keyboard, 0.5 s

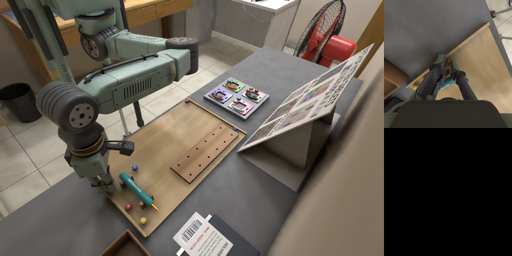R -194 477 261, 0 100 0, -16 0 99, 14. Base. Camera 520, 2 72 69, 100 -3 0

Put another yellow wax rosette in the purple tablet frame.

> d25 r32 w34 q7 x4
